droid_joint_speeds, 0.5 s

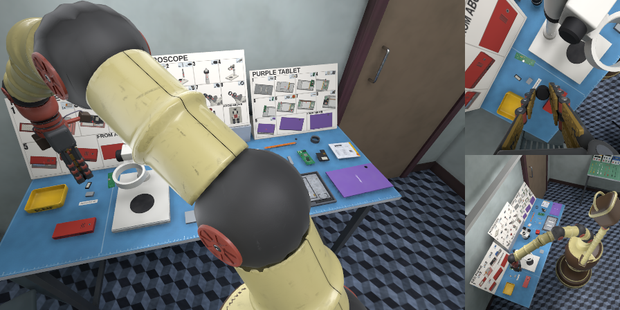R joints -48 35 20 63 0 62 -84, 518 541 158, 0 1 -100, -74 -67 -1, 30. Torso joints 181. Base. Camera -13 137 695, 72 -9 -69, -11 -99 1

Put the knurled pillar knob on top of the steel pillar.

[0.20, -0.17, -0.11, 0.00, 0.02, 0.29, -1.26, 0.83, 0.000, 0.000, 0.000, 0.000]
